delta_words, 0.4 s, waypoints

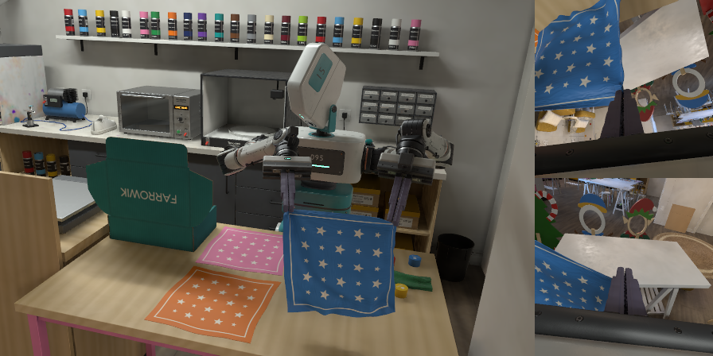R 67 396 982, 1 41 -91, -100 0 -1, 2. L 307 394 916, -32 67 -67, 90 0 -43, 3. Base. Camera 747, 1 32 95, 100 -4 0

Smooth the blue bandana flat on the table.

R left 5 down 1 near 1 tipaway 0 close 2 L right 4 down 1 ccw 1 open 2 B500500500
